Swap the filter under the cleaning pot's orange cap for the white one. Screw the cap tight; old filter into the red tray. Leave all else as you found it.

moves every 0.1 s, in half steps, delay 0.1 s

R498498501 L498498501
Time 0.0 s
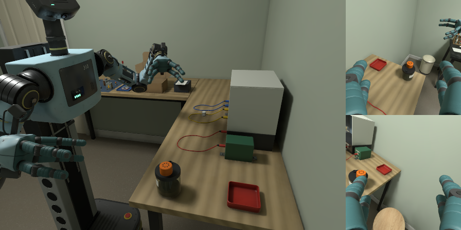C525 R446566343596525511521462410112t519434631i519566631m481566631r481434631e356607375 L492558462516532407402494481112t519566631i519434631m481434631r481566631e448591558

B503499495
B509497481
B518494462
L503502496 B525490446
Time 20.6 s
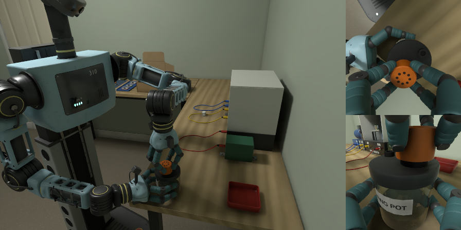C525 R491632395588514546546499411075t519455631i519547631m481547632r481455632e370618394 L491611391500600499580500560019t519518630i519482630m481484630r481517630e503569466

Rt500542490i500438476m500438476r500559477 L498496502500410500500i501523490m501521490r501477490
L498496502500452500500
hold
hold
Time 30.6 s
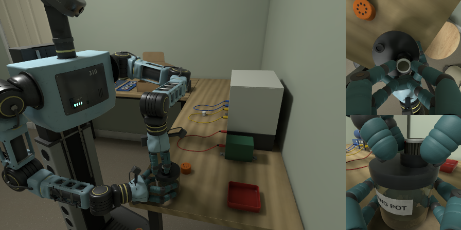C525 R491632395588513546546499411075t519455631i519547631m481547631r481455632e370618395 L486613390500600500524500403019t518517631i519482631m481488630r481511629e504562464

Lt500476488i500534480m500524485r500476485
hold
L500498502500502500500t500477489i500533481m500521487r500479487
L500498504500512500500i500533482r500480488
L497496506500524500500t500478490i500532482m500520488
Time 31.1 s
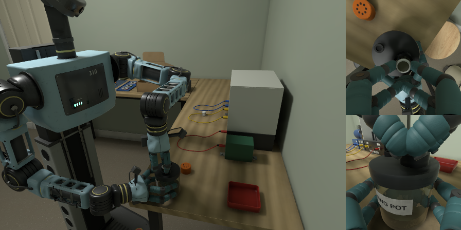C525 R491632395588513546546499411075t519455631i519547631m481547631r481455632e370618395 L486613390499600500522500403017t518516630i519483631m481494627r481504627e504562464

L497494508500536498500r500481488
L497490508498542498500t500479491i500531483m500519489r500482489
L499488508498546500500
L499486508500548500500t500480492i500530485m500518490r500483490
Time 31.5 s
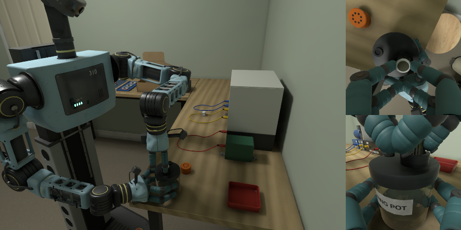C525 R491632395588513546546499411075t519455631i519547631m481547631r481455632e370618395 L486612391500600500500500400017t518516630i519483631m481494627r481504627e505561465

L499482508500548500500i500529485m500517490
L499480508500546498500t500481492i500528486m500517491r500484491
L499478508500542500500t500483492i500527486m500515492r500486492
L501478508500538500500t500484494i500524489m500512494r500488494
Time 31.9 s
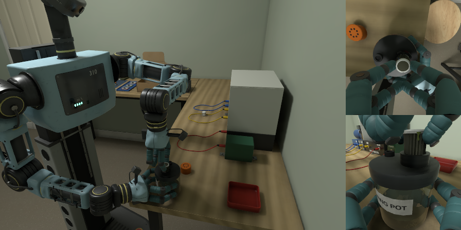C525 R491632395588513546546499411075t519455631i519547631m481547631r481455632e370618395 L486610392500600500472500404017t518516631i519483631m481493627r481504627e505559466

L501480506500532500500t500486495i500523490m500511495r500490495
L501482506500528498500i500522490m500510495
L500480504500520498500t500487495i500521491r500491496
L500482504500516500500i500520491m500508496r500492496
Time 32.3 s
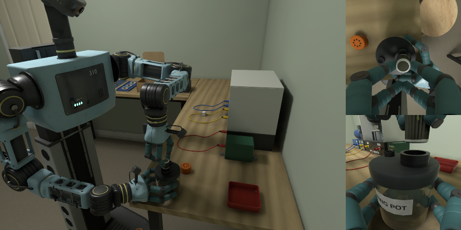C525 R491632395588513546546499411075t519455631i519547631m481547631r481455632e370618395 L487606393500600500456500410018t518517631i519483631m481493627r481505627e506558467

L498486502t500488496i500518493m500507497r500493497
Lr500494497
Lt500489496i500517493m500506497
Lr500495497
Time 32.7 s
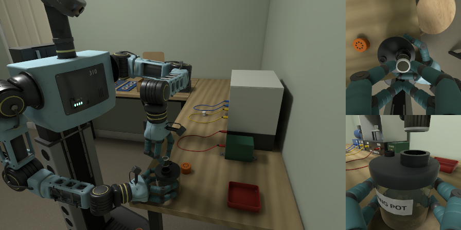C525 R491632395588513546546499411075t519455631i519547631m481547631r481455632e370618395 L487605393500600500453500412018t518517631i519482631m481493628r481505627e506557467

Lt500490497i500516494m500505498r500496498
L500498500
L506492501494500495500
L518484500487502491500t500490496
L545482496468506479500i500515494m500504498r500496498
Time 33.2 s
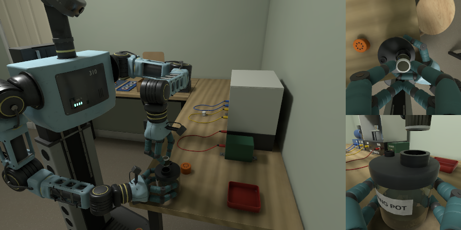C525 R491632395588513546546499411075t519455631i519547631m481547631r481455632e370618395 L488604393502600497452498412018t518517631i519482631m481493628r481505627e506556468

L575486496453510467500t500491497i500514495r500497499
L603498490444512456500i500515494r500496498
L622508488445514450500t500489496i500518493m500507497r500494497
L630518487455514451500r500493497
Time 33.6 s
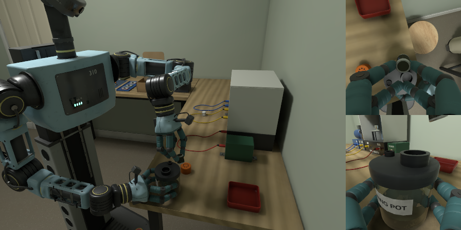C525 R491632395588513546546499411075t519455631i519547631m481547631r481455632e370618394 L504603391522592468445485418018t518517631i519482631m481493628r481505627e510557482

Ri501438476m501438476r501558477 L634524485470514457500
L634530483489512469500m500506497r500494497
L635536481506512479500
Ri501438476m501438476r501558477 L633542479515510487500
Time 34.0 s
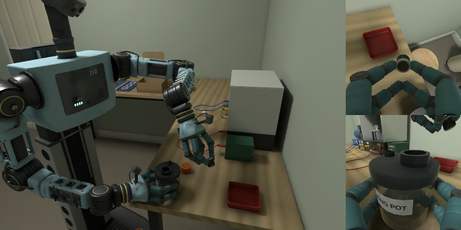C525 R491632395588514546546499411075t519455631i519547631m481547631r481455632e370618395 L527607388536582457436488424018t518517631i519482631m481493628r481505627e510560488

Ri501438476m501438476r501558477 L629550481519510492500
Ri501438477m501438477r501558478 L614556483517510496500
Ri501438477m501438477r501558478 L594558487512508497500
Ri501438477m501438477r501558478 L561552492508506499500
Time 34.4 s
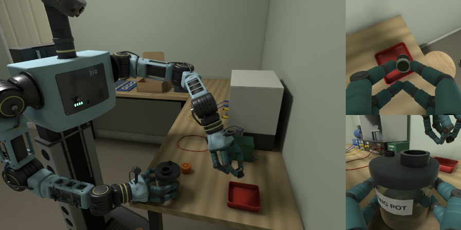C525 R491632395588513546546499411075t519455631i519547631m481547632r481455632e370618395 L546615385536585462431497427018t518517631i519482631m481493628r481505627e509561481

Ri501438476m501438476r501558477 L535542495
Ri501438476m501438476r501559477 L512526499
Ri501438476m501438476r501559477 L504512500500500498500
Ri501438476m501438476r501558477
